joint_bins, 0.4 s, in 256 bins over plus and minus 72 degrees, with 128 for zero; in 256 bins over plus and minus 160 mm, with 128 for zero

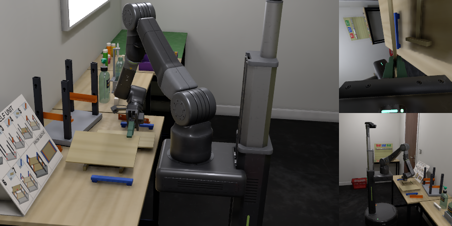R joints 50 62 89 35 87 -72, 307 -185 894, -1 90 -44, 0 -44 -90, 5. Torso joints 525. Base. Camera 36 1462 1669, 7 -92 -37, -100 -8 3

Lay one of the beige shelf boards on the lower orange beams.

128 123 129 128 131 130 0 128 128 128 128
